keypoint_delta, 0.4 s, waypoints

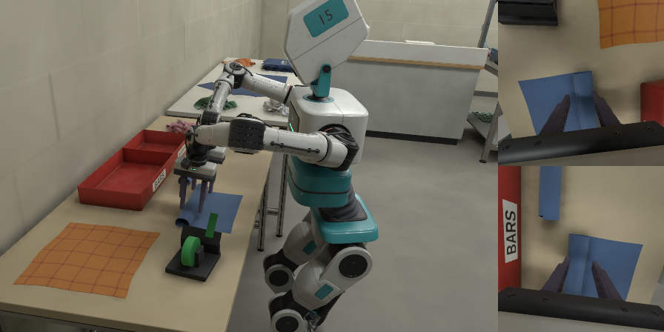R -134 722 1362, -10 99 1, 98 10 -15, 52. L -156 722 1224, -10 99 2, -98 -10 15, 51. Base. Camera 770, 2 42 91, 100 -5 0

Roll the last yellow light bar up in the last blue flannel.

R470507505513507498534494495 L470507505513507498533494495 B500500500
